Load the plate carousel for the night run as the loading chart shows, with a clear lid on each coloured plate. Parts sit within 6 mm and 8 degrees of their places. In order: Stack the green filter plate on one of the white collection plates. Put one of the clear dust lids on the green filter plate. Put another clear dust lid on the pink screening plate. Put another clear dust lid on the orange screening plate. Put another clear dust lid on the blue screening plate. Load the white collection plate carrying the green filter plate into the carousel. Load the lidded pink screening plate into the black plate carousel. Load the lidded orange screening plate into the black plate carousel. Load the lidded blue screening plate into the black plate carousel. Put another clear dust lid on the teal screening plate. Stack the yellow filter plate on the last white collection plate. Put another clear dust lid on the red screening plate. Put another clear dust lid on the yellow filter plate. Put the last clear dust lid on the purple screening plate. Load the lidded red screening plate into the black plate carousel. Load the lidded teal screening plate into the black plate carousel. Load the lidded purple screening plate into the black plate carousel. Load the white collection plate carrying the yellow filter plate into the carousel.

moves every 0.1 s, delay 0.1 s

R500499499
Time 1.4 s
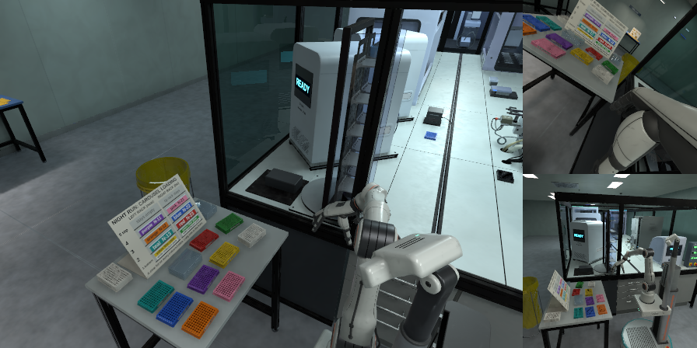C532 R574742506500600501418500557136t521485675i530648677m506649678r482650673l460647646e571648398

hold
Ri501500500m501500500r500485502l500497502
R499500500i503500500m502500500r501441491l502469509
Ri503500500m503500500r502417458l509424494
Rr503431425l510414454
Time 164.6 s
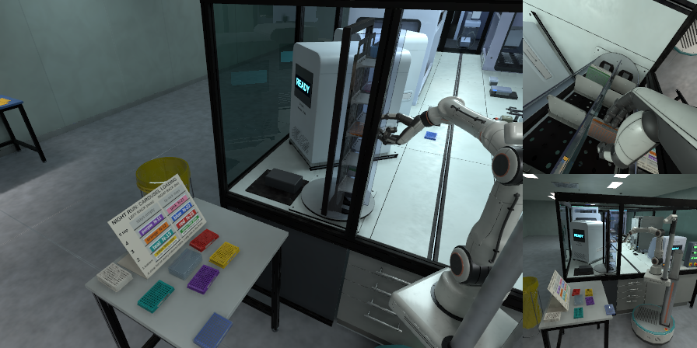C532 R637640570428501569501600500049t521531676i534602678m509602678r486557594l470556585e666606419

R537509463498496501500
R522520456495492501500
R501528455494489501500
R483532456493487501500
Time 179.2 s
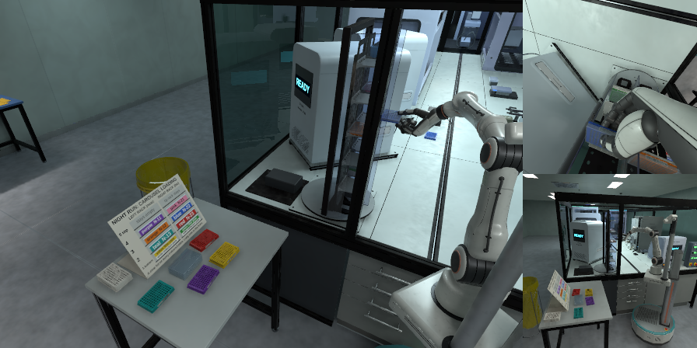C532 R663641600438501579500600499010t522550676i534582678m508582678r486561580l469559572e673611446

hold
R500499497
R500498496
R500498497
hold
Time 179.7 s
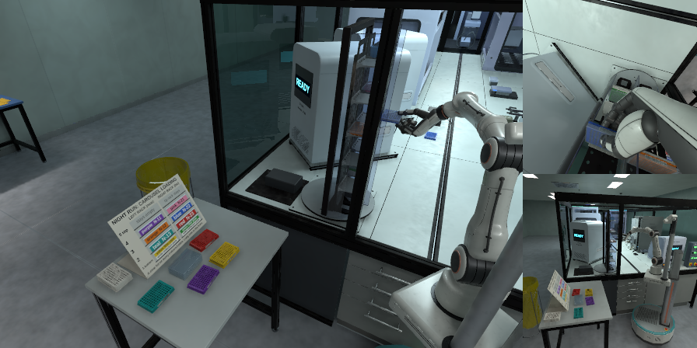C532 R663641599438501579500600500010t522550676i534582678m508582678r486561580l469559572e673611446

hold
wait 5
R491500503
R482502507500500499500
R473504511499500498500
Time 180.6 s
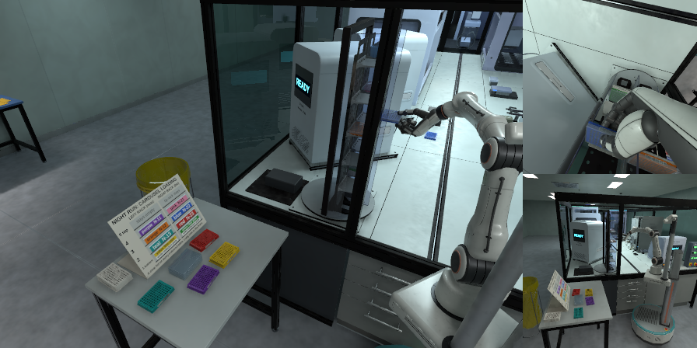C532 R660642600438501579500600499010t522550676i534582678m508582678r486561580l469559572e672611447

R471504513499500497500
R475506511499500498500
R483507507
R492507502
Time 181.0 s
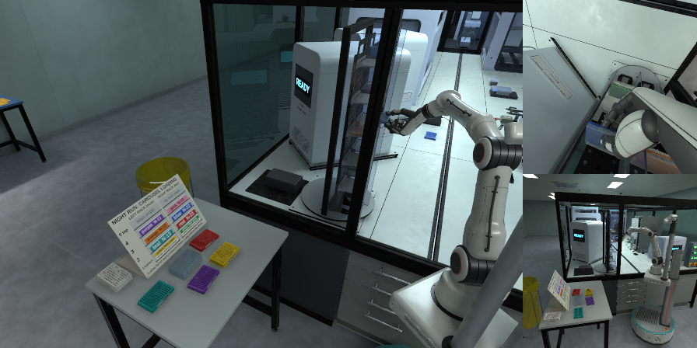C532 R649645606438504578504600498010t522550676i534582678m508582678r486561580l469559572e670613451

R498505499
R501503498500500500500
R501501499
R502501500
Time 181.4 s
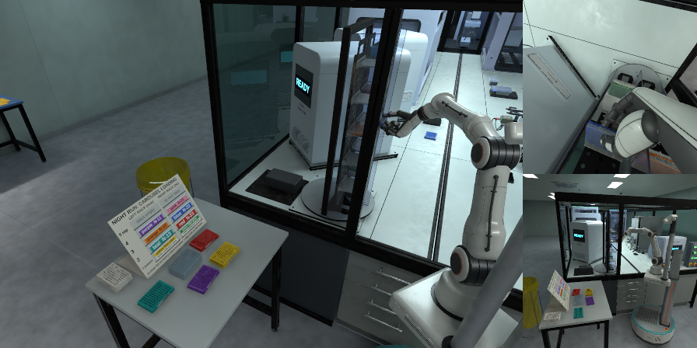C532 R648647606438504578504600498010t522550676i534582678m508581678r486561580l469559572e670613451

R502501501
hold
R500500498t501521493i497488496m500490496
Rt500507498i499496499m500497499
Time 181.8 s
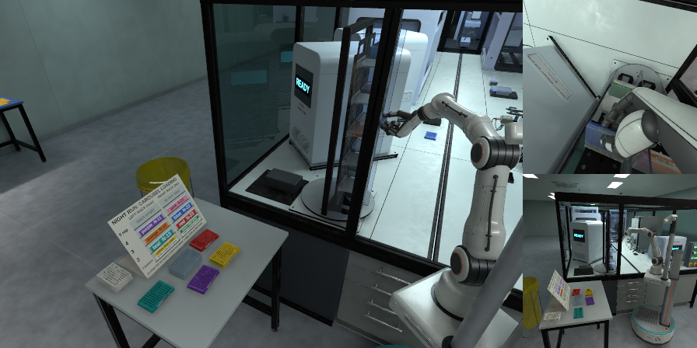C532 R648647607438504578503600498010t522550676i534582678m508581678r486561580l469559572e670613451

R500499498t500499500i500501500m500501500
Rt500499500
Rt500499500i500502500m500502500
Rt500499500i500502500m500502500
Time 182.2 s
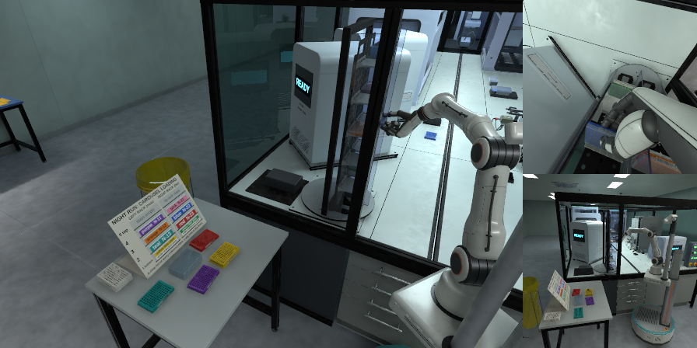C532 R648647607438504578504600498014t522547677i534583678m508583678r486561580l469559572e670613451

Rt500495500i500506500m500506500r500499502l500499502
Rt500489500i500511500m500511500r500500505l501497504
Rr500497508l501497507
Rt500495500r500498505l501499505
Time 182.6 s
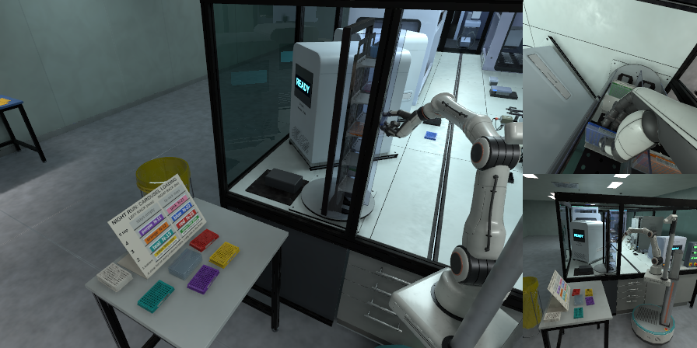C532 R648647607438504578504600498031t522540677i534592678m508592678r486560583l469557575e670613451

Rm501502500r500500503l500500503
Rt500501500r500500503l500500502
Rl500500502
Rr500500503l501500502
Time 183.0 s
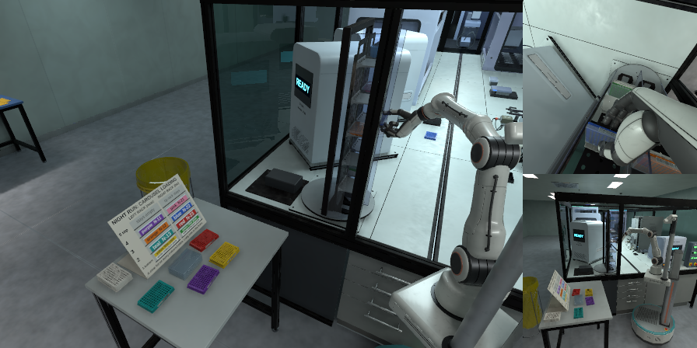C532 R648647607438504578504600498037t522537677i534595679m509595678r486559589l469556580e670613451

Rr500500503l501500502
Rl501500503
R501498498r500499502
R508497494l500500502
R515496490r500499501
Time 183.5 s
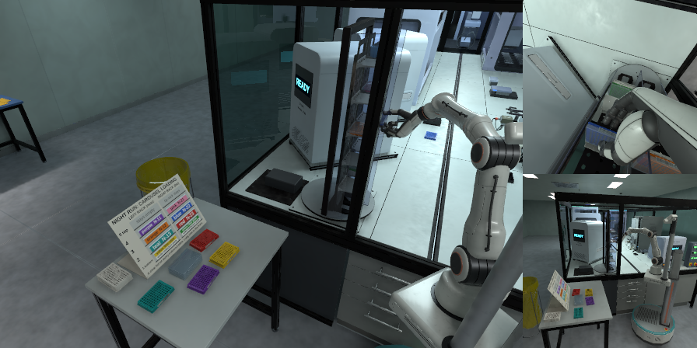C532 R649647606438504579504600498036t522538677i534595679m509595678r486558593l470556584e670612451

R519494488500498500500
R518491490501495501500
R512487496501492502500
R504487502501491503500
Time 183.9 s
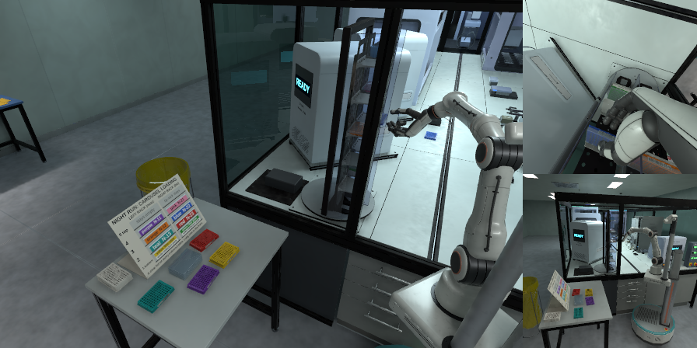C532 R656642602432502573502600499036t522538677i534595679m509595678r486557594l470556585e673613451

R497490505501493502500
R494494504501495501500
R492495504
R492498504
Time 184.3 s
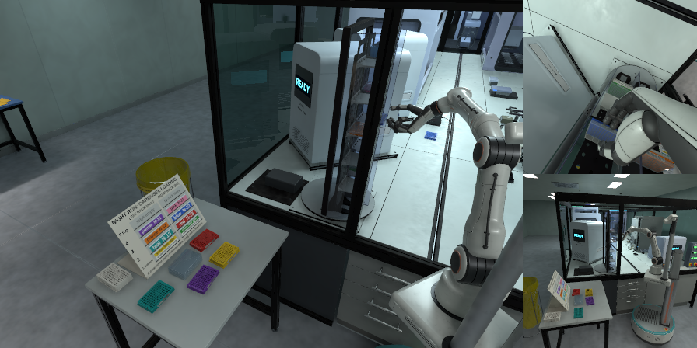C532 R654640604428501569501600499036t522538677i534595679m509595678r486557594l470556585e674615456

R493498503
R495499501
R497499500
hold
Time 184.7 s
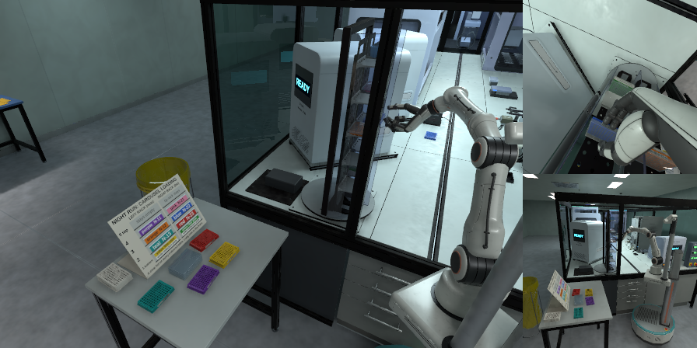C532 R652640606428501569500600499036t522538677i534595679m509595678r486557594l470556585e674616457

hold
R500499498
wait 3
R501498497
R502498496
R501498495
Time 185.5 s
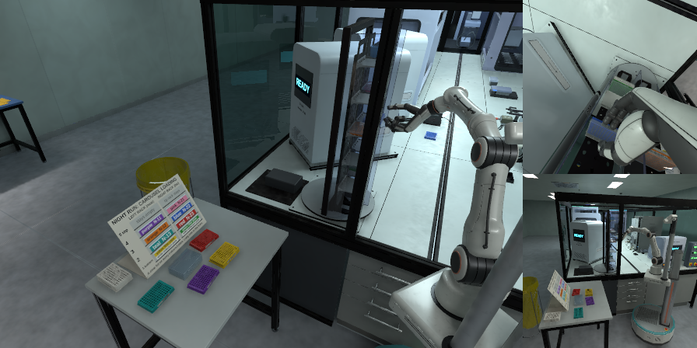C532 R652640605428501569500600499036t522538677i534595679m509595678r486557594l470556585e674615457

R498499495
R498499496
hold
R496498500
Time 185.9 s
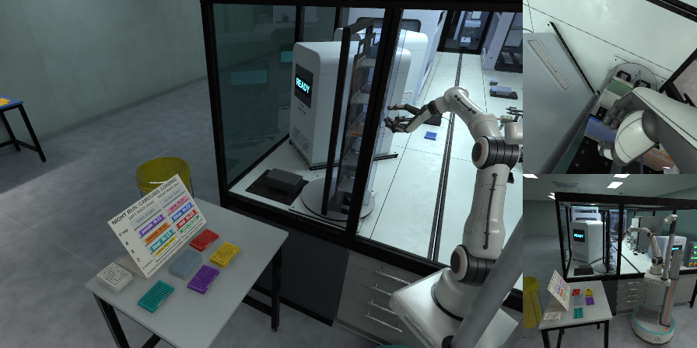C532 R652640604428501569500600499036t522538677i534595679m509595678r486557594l470556585e673615455

R492498503
R490499504
R491499504
R492499503
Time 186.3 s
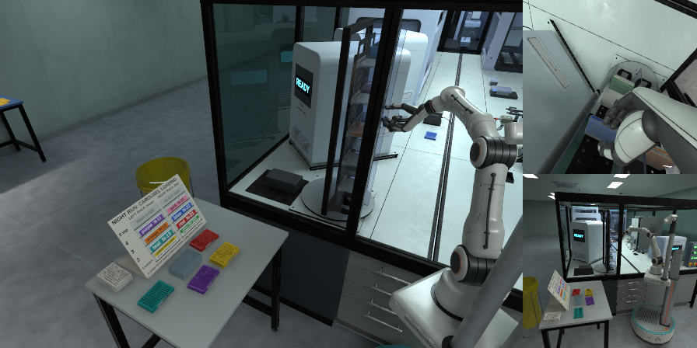C532 R648640606428501569500600499036t522538677i534595679m509595678r486557594l470556585e673616457

R493499502
R496499501
hold
hold
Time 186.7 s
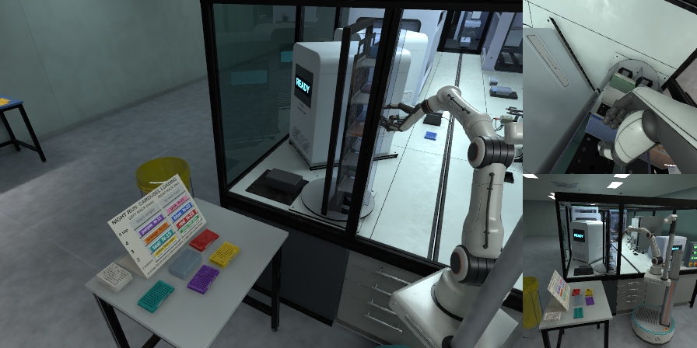C532 R646640607428501569500600499036t522538677i534595679m509595678r486557594l470556585e672616458

hold
hold
R510499492t500496500i500505500m500504500
R522499485t500490500i500510500m500510500
R535498478t500485500i500515500m500515500
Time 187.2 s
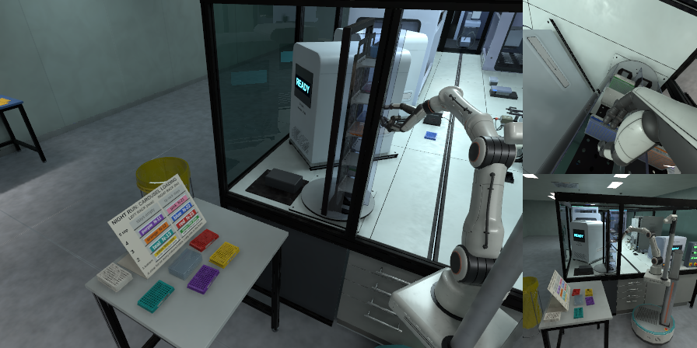C532 R653640603428501569500600500050t521531677i534602679m509602678r486557594l470556585e673615455

R541499472499501500500t500483500i500516500m500517500
R534503461494504502500t500482500i500517500m500517500
R517507453488507504500t500482500i500517500m500517500
R494512449483511505500t500482500i500517500m500517500
